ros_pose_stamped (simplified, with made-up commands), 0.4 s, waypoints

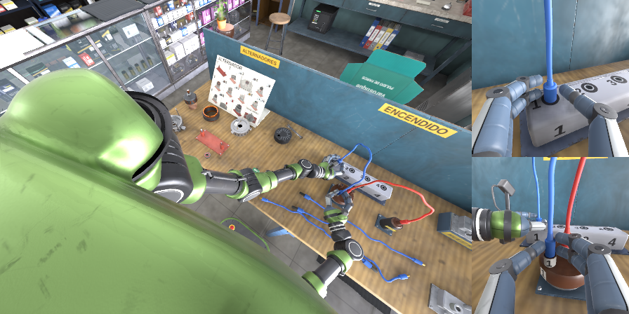R 547 -229 91, 99 13 -3, 13 -99 10, 14, tips 0 -16 145, 12 16 146, -12 15 146. L 719 -164 83, 93 -33 -15, -34 -93 -11, 25, tips 0 22 144, 12 -20 146, -12 -20 146. Base. Camera 85 38 827, 38 29 -88, 61 -79 0
right_pose: {position: {x: 0.5466, y: -0.2287, z: 0.0908}, orientation: {x: -0.712, y: -0.082, z: -0.697, w: 0.009}}
right_gripper: {position: 0.0141}
right_thumb: {thumb_x: 0.0000, thumb_y: -0.0160, thumb_z: 0.1451}
right_index: {index_x: 0.0115, index_y: 0.0156, index_z: 0.1463}
right_middle: {middle_x: -0.0115, middle_y: 0.0149, middle_z: 0.1465}
left_pose: {position: {x: 0.7186, y: -0.1636, z: 0.0827}, orientation: {x: 0.740, y: -0.168, z: 0.647, w: 0.073}}
left_gripper: {position: 0.0246}
left_thumb: {thumb_x: 0.0000, thumb_y: 0.0218, thumb_z: 0.1445}
left_index: {index_x: 0.0115, index_y: -0.0195, index_z: 0.1462}
left_middle: {middle_x: -0.0115, middle_y: -0.0203, middle_z: 0.1464}
base: {forward: 0.0000, left: 0.0000, turn_left: 0.000}

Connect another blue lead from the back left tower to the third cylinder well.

right_pose: {position: {x: 0.4695, y: -0.2547, z: 0.1286}, orientation: {x: -0.776, y: -0.123, z: -0.617, w: 0.042}}
right_gripper: {position: 0.0193}
right_thumb: {thumb_x: 0.0000, thumb_y: -0.0195, thumb_z: 0.1450}
right_index: {index_x: 0.0115, index_y: 0.0193, index_z: 0.1464}
right_middle: {middle_x: -0.0115, middle_y: 0.0189, middle_z: 0.1466}
left_pose: {position: {x: 0.6554, y: -0.1014, z: 0.1128}, orientation: {x: 0.764, y: -0.172, z: 0.616, w: 0.079}}
left_gripper: {position: 0.0333}
left_thumb: {thumb_x: 0.0000, thumb_y: 0.0258, thumb_z: 0.1449}
left_index: {index_x: 0.0115, index_y: -0.0243, index_z: 0.1464}
left_middle: {middle_x: -0.0115, middle_y: -0.0246, middle_z: 0.1464}
base: {forward: 0.0000, left: 0.0001, turn_left: 0.000}
